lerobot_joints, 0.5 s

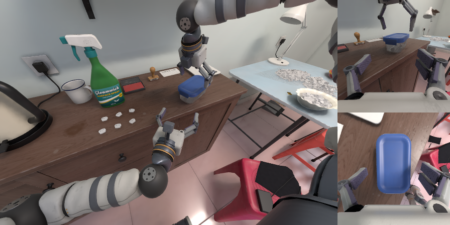R joints 158 35 37 92 -74 -77 -73, 488 -332 96, 13 -35 -93, -93 -36 0, 120. L joints 72 8 87 116 -32 62 79, 375 -196 42, 71 -71 -3, -71 -71 0, 108. Torso joints 385. Camera 133 -35 346, 63 -30 -72, -44 -90 0
{"right_j1.pos": 158.1, "right_j2.pos": 35.1, "right_j3.pos": 36.9, "right_j4.pos": 92.3, "right_j5.pos": -74.0, "right_j6.pos": -77.2, "right_j7.pos": -72.5, "right_grip.pos": 100, "left_j1.pos": 71.7, "left_j2.pos": 7.6, "left_j3.pos": 86.7, "left_j4.pos": 115.5, "left_j5.pos": -32.1, "left_j6.pos": 61.5, "left_j7.pos": 78.5, "left_grip.pos": 90, "t1.pos": 385.2}

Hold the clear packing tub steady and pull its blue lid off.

{"right_j1.pos": 155.0, "right_j2.pos": 35.3, "right_j3.pos": 34.8, "right_j4.pos": 93.5, "right_j5.pos": -76.5, "right_j6.pos": -72.7, "right_j7.pos": -70.3, "right_grip.pos": 100, "left_j1.pos": 71.8, "left_j2.pos": 7.6, "left_j3.pos": 86.8, "left_j4.pos": 115.5, "left_j5.pos": -32.0, "left_j6.pos": 61.5, "left_j7.pos": 78.5, "left_grip.pos": 90, "t1.pos": 385.3}
